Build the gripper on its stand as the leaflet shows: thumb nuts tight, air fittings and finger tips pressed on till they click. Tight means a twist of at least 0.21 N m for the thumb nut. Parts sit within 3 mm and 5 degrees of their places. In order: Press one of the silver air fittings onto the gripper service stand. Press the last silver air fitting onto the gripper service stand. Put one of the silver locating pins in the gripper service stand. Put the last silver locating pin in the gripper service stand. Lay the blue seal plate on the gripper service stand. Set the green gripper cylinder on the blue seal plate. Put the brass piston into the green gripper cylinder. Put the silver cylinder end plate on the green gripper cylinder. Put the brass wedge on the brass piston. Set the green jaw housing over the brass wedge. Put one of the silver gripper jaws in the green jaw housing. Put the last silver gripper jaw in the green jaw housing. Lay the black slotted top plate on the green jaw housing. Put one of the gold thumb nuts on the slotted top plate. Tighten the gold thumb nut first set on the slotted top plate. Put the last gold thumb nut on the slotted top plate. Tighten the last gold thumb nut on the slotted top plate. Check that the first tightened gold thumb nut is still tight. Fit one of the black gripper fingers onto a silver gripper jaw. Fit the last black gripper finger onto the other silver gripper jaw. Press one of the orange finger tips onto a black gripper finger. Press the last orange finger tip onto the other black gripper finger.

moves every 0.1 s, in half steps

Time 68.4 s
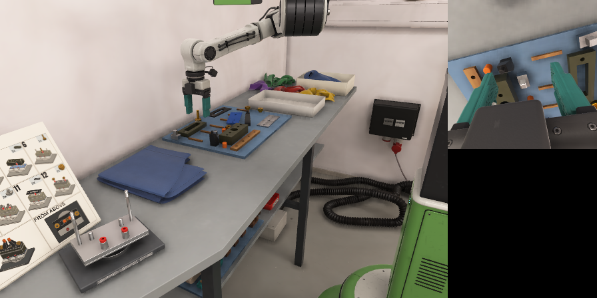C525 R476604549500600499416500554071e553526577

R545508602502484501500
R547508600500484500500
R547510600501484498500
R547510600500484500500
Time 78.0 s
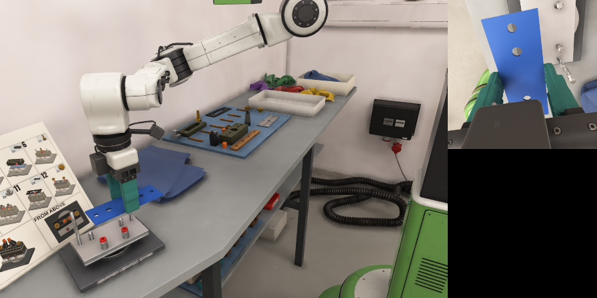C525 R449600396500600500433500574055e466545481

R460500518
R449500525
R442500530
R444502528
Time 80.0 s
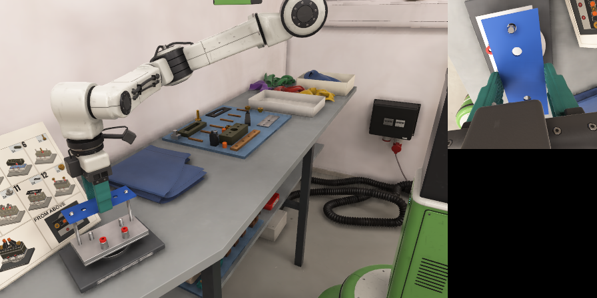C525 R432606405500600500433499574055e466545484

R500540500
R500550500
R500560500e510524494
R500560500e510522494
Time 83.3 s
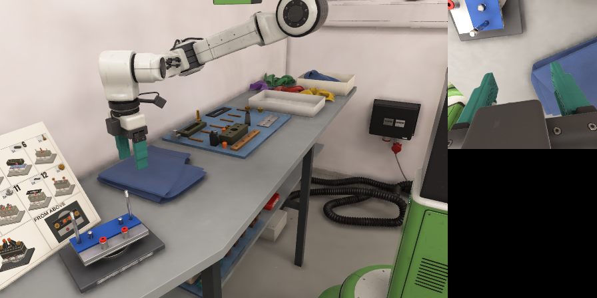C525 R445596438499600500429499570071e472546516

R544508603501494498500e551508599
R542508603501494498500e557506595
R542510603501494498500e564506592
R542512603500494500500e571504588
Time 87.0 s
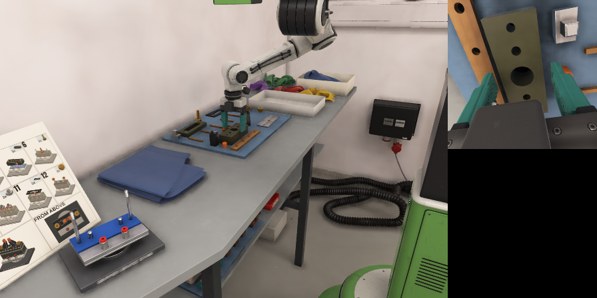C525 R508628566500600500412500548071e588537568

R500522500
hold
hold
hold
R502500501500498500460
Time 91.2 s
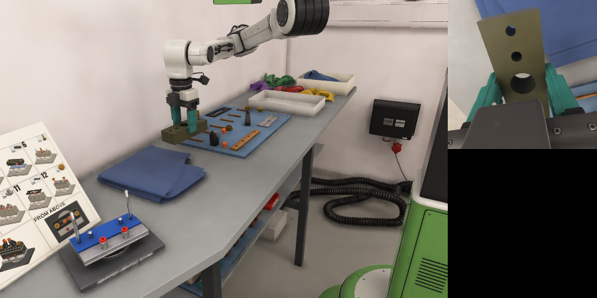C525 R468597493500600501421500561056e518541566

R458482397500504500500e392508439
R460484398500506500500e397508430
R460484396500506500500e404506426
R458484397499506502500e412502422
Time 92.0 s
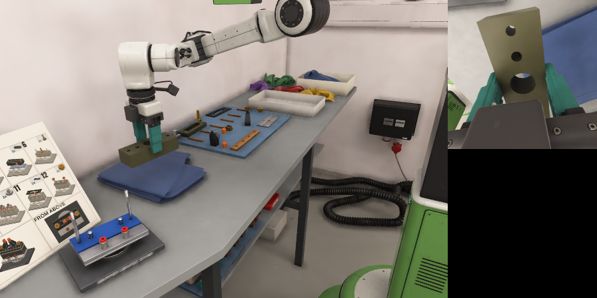C525 R450593449501600501427500568056e479542532

R460490396498506501500e447490406
R458490397498506501500e452488402
R458492397500506500500e459488400
R458492397499506502500e464484397
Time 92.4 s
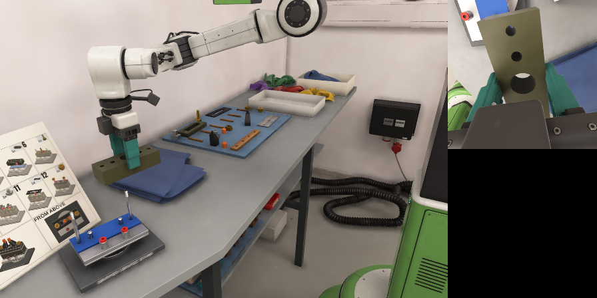C525 R441593426501600501430500572056e468540510

R457494399499506502500e473484397
R460498406499506502500e480484401
R465502418
R474504443499502502500
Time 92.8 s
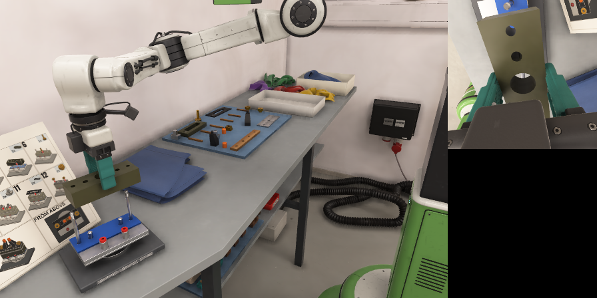C525 R434594407501600501433500574056e464538489

R484504469499502502500
R491502489
hold
hold
hold
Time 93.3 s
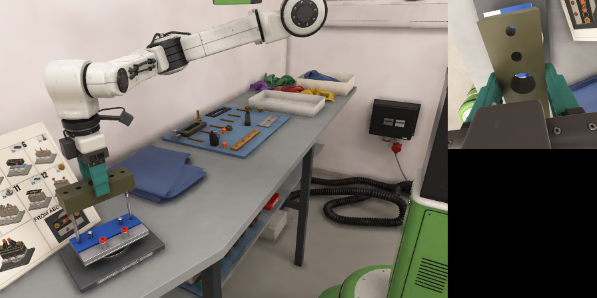C525 R432595404500600500433500575056e463538484

R499502502
R499508502
R499510502
R500506500
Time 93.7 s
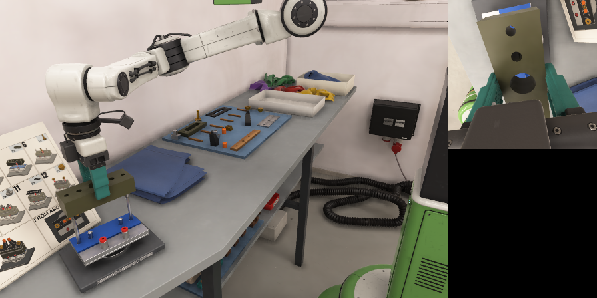C525 R432597405500600500433500575056e464539484

R500508500
R502510501
R502516501
R500522500
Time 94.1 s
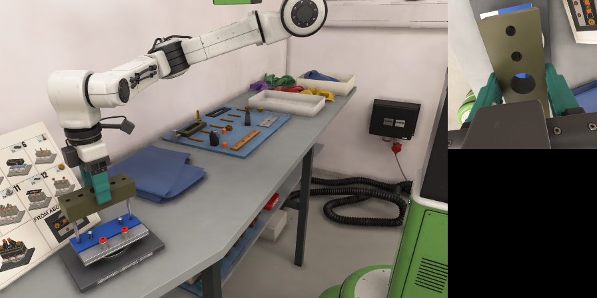C525 R432600405500600500433500575056e464541484

R500534500e505514497
R500544500e507518498
R502552501e507524496
R500550500e508524494
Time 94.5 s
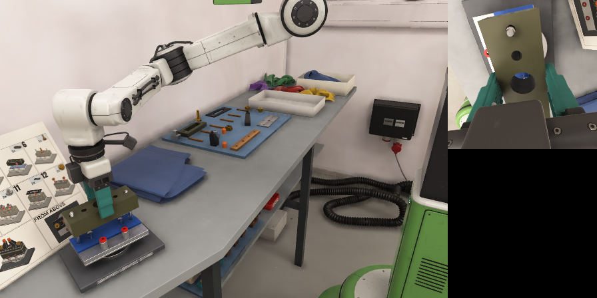C525 R432610405500600500433500575056e466546483

R500540500e508520494
R500530500e505514495
R500520500e504508499
R500512500e502506499
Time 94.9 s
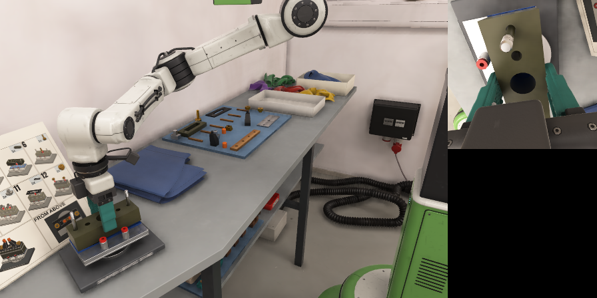C525 R432618405500600500433500575056e467549482

Re501502498
R499502502501502498500
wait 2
R502498501
R502500501501500498514
R502500501501500498509
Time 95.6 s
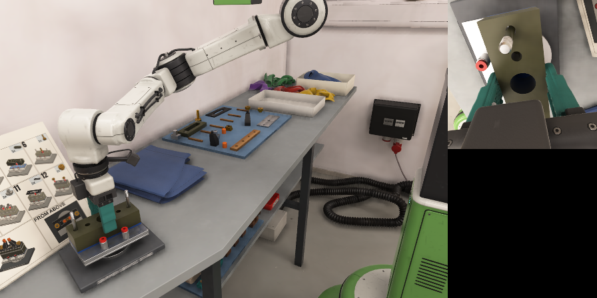C525 R432619405500600500434500575056e467550482

hold
hold
R500498500
hold
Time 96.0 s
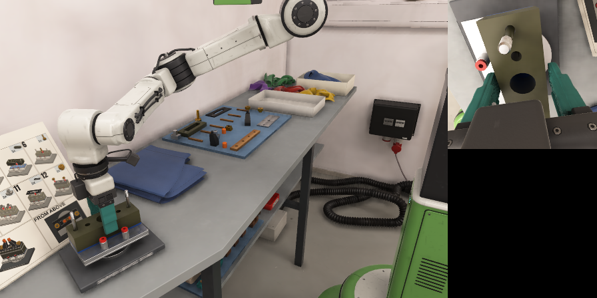C525 R432619405500600500434500575065e467550482

R500496500
R500486500
R500472500
R502446501
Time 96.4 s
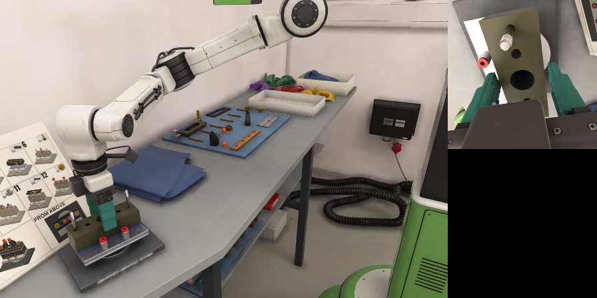C525 R432616405500600500434500575065e467549483

R502424501e485458510
R502416507500502500500
R503424519500504500500
R508446552502508501500
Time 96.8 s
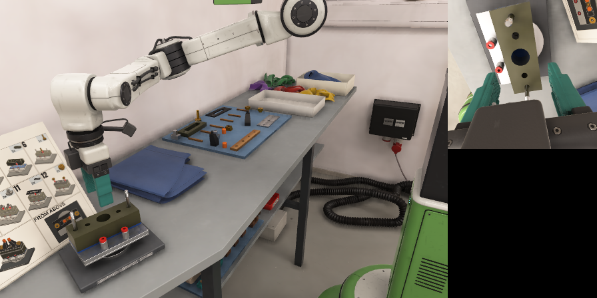C525 R432600407500600500435500576065e464541486

R512466582502514501462
R517486602502518501500e514504599
R518498609501520502500e523508604
R519502611501520502500e531512604
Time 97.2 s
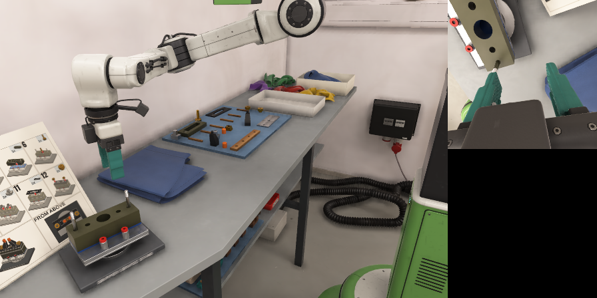C525 R435595426498600501444498583056e467541506

R519504611502520501500e537512599
R519506611502520501500
R519506611501520502500
R520506609501520502500
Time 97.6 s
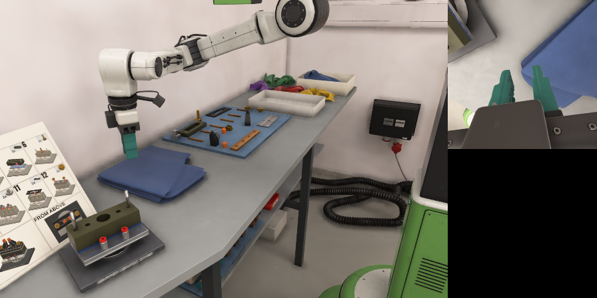C525 R439596450497600502457497590027e477545527

R518506609501520502500e559508585
R518508609502518501500e562504582
R519508611502518501500e568504577
R520508609501520502500e573504572
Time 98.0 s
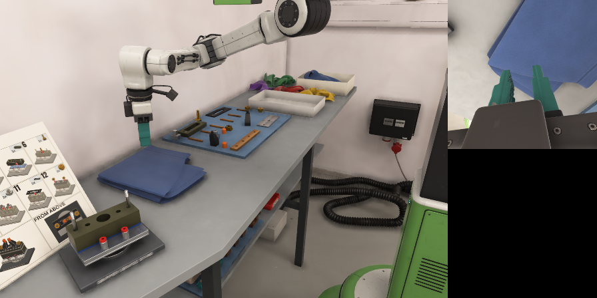C525 R443598474496600503471496595027e491547545

R518508609501520502500e578502569
R518508609501520502500e580502562
R517508611501520502500e582502556
R519508611501520502500e584500550
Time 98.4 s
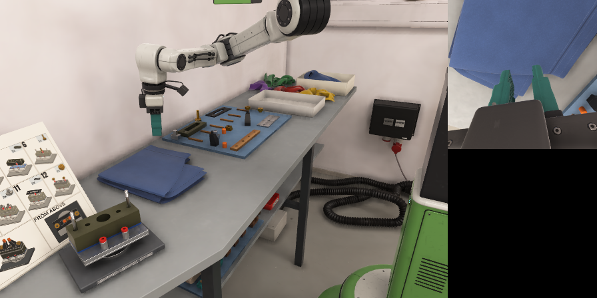C525 R447600497494600504485495599027e508547558

R519508611501518502500e583496546
R518506609501518504500e582496539
R518508609501520504500e580498533
R518508609499520502500e578500526
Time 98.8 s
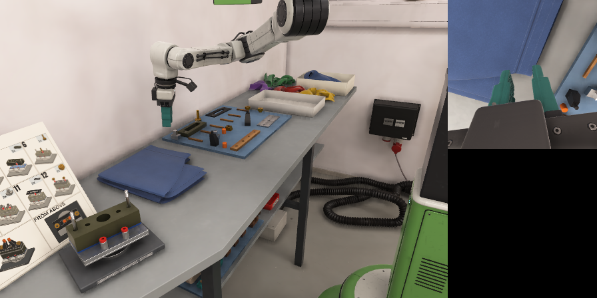C525 R451602521492600505499495600027e526547567

R519508611499520502500e573498520
R520508609501520504500e570494517
R518508609501520504500e563494513
R518508609501520502500e557492512
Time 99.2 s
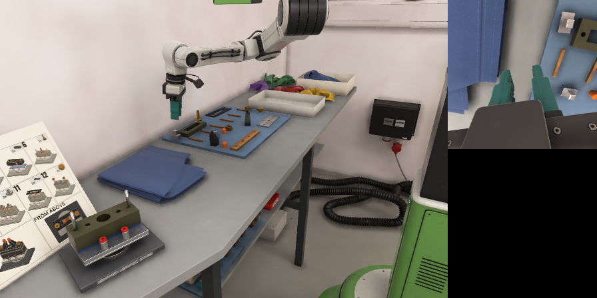C525 R455604544490599506514495599027e541546571

R517506611499518502500
R517506611499518504500
R520506609501520504500
R520508609501520504500e534494503
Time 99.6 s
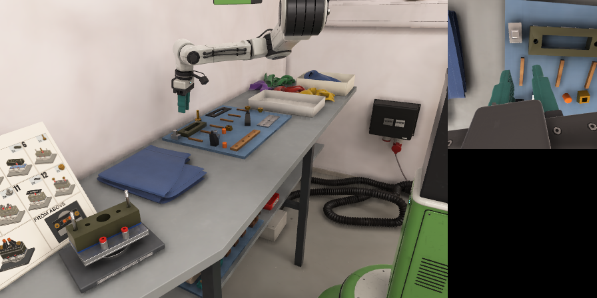C525 R459605568489599507528496596027e551545572

R520508609501520504500
R517506611499520504500
R518508609499520504500
R518508609501518504500e506494502
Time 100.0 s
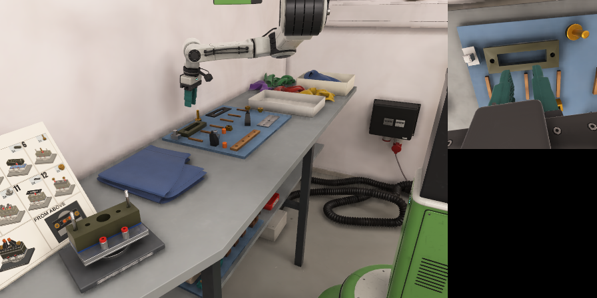C525 R463607591488599508542498591027e555545572

R518510607501518504500e497492503
R516516600499518504500e489496501
R514524585499516504500e486504498
R508524554501510502500
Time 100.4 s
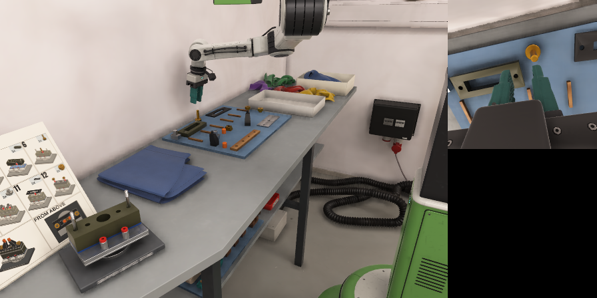C525 R467611613486599509553500585027e553544572

R505522526
R500514508
hold
hold
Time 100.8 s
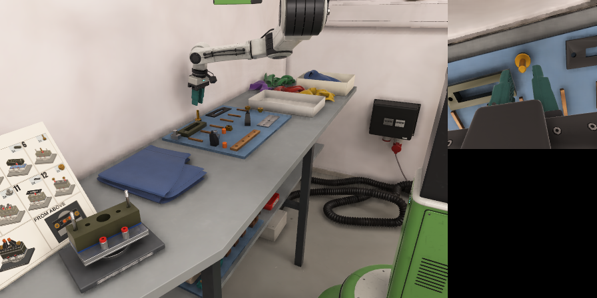C525 R467614616486598510555500584027e552545572

R501500498
hold
hold
R501510498
R501524498
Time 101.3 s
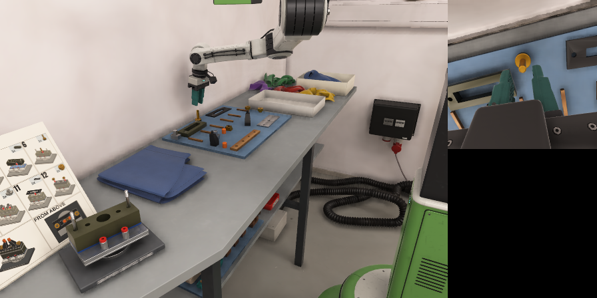C525 R467615616486598510555499584027e552546572

R501540498
R501548498499502502500
R500540500
R500526500500500500500
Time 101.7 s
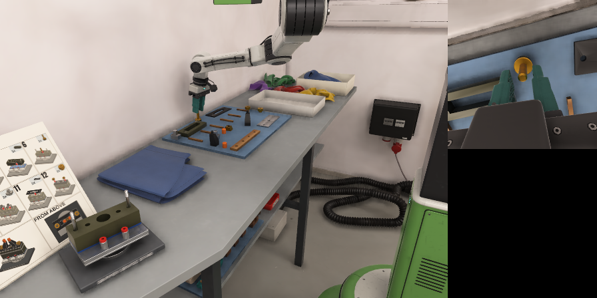C525 R467624616485598509556500583027e550551570

R500510500
hold
hold
R502500501500500500473
hold
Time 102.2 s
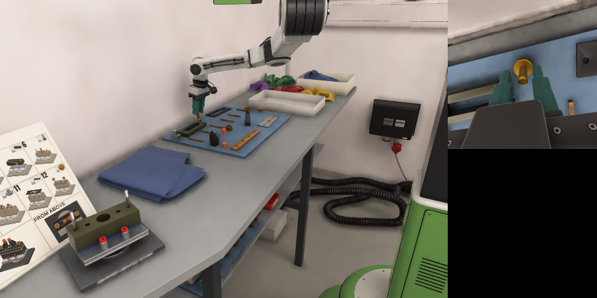C525 R467625616485598510555500583027e550551569

hold
hold
hold
hold
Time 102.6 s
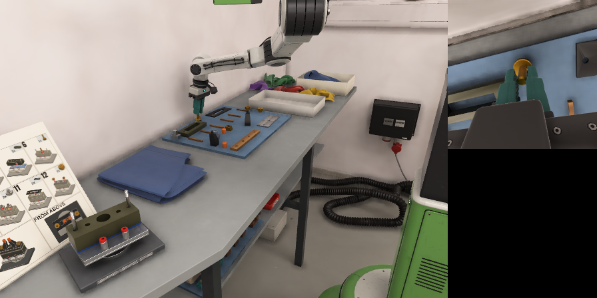C525 R467625616485598510555500583012e550551569

hold
hold
R500498500
R500488500e503488505
R500476500
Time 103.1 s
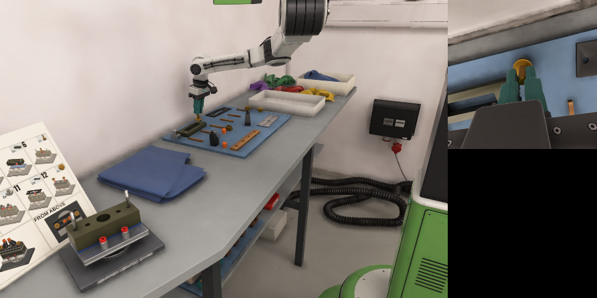C525 R467625616485598510555500583011e550550570

R500456500
R500442500
R500430500
R500428500e511462513
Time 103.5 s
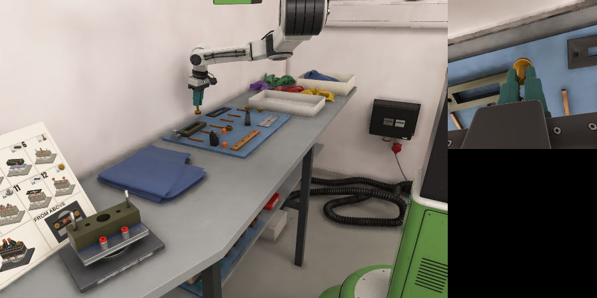C525 R467613616485598510555500583011e552546572

R501442498
R500462500
R500482500
hold
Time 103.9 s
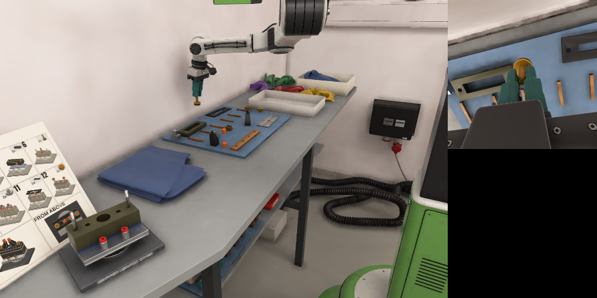C525 R467605616485598510555500583011e554541573

hold
hold
R498490491500498500500
R498482479500496500500
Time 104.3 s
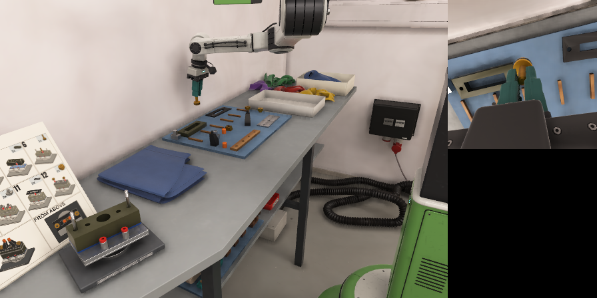C525 R467603615485598509554500584011e554541573

R494476453500492500500
R489478426501488498500e514494502
R482482406499484498500e510496501
R483486396499482498500e506500500
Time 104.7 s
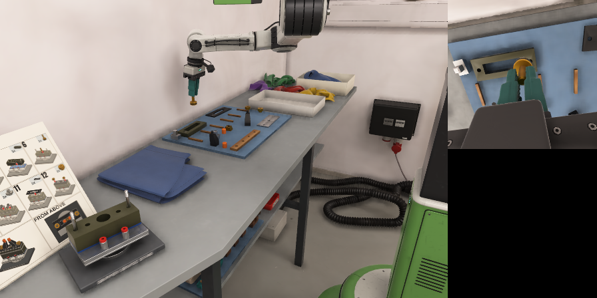C525 R464599598485599508546499589011e556540574

R483488389499480498500e501506498
R481488389499480498500e494506498
R481490389498480499500e484502500
R481490389499480498500
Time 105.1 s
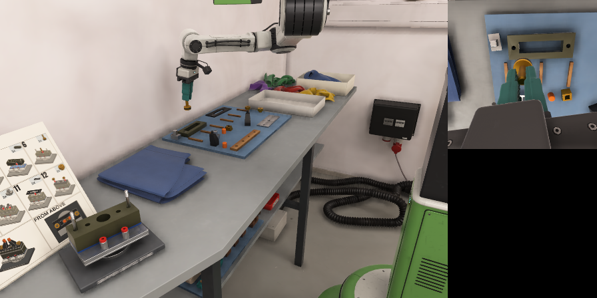C525 R460597575486599506533499594011e555541573

R483488389499480498500
R481490389498480499500
R482490391498480499500e461502498
R483488389501480498500e453498497
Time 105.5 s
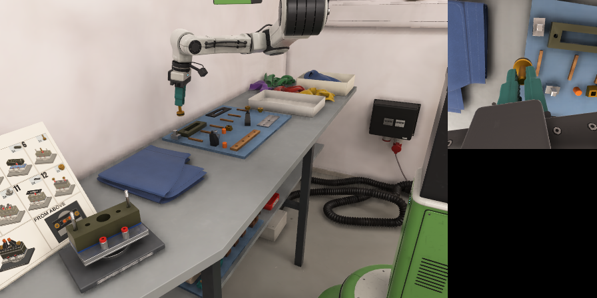C525 R456595551486599503518499598011e549542573

R483488389500480500500e448502494
R481488389498480499500e442502492
R480488391498480499500e435502488
R480488391498480499500e430502485
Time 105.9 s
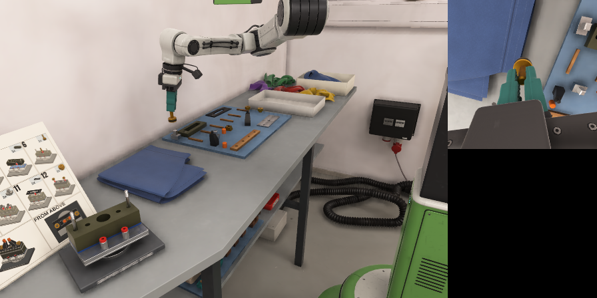C525 R452593528486599501504500600011e536542571

R482488391500482500500e427504480
R482488391500482500500e422498476
R483488389498480499500
R483490389498480499500
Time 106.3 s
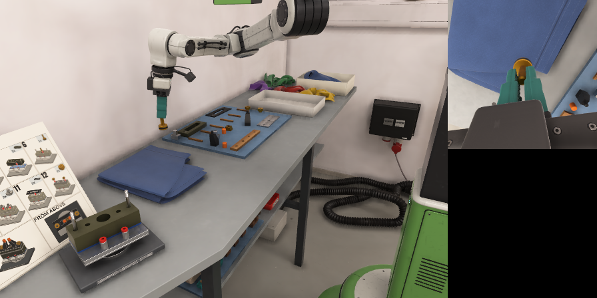C525 R448590504487599499489500599011e519542566

R483488389500480500500
R482488391499480502500
R482488391498480501500e417494446
R482490391498480499500e417492440
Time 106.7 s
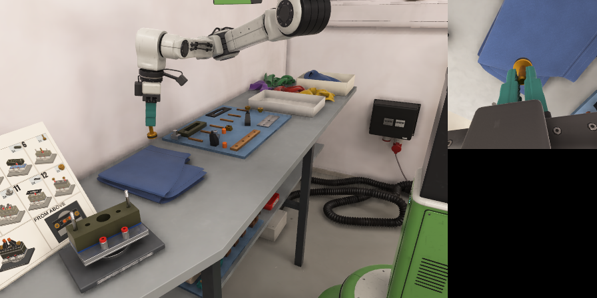C525 R444588481487599496475500597011e501542556

R481490389500480500500e419492434
R481490389499482502500e424490431
R482488391498480501500
R482490391498480501500
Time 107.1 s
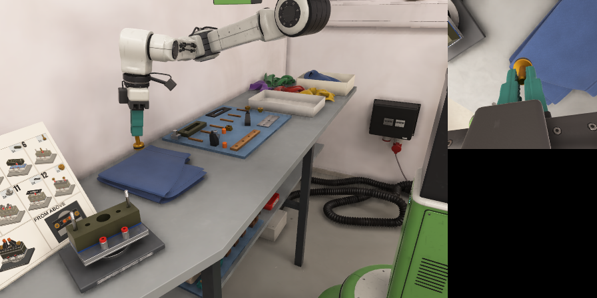C525 R440586457487599494461501592011e484540541

R483494389499480502500
R483494389499480502500
R483494389499480502500e450488411
R482496391498482501500e455484409
